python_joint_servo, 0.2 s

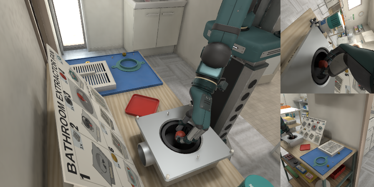R joints -33 41 109 -14 -38, 564 320 83, 38 -20 -90, 46 89 0, 20, tips 12 28 124, 21 65 125, 4 62 124. Torso joints 713. Base. Camera 837 544 496, -38 -67 -64, -89 45 5
arm.servo_j([-0.581, 0.722, 1.896, -0.242, -0.667])
arm.gripper.move(0.020)
arm.move_thumb(0.012, 0.028, 0.124)
arm.move_index(0.021, 0.065, 0.125)
arm.move_middle(0.004, 0.062, 0.124)
torso.move(0.713)
base.move(0.000, 0.000, 0.000)

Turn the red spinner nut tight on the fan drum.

arm.servo_j([-0.552, 0.733, 1.831, -0.104, -0.207])
arm.gripper.move(0.004)
arm.move_thumb(0.017, 0.040, 0.121)
arm.move_index(0.021, 0.054, 0.122)
arm.move_middle(0.004, 0.060, 0.123)
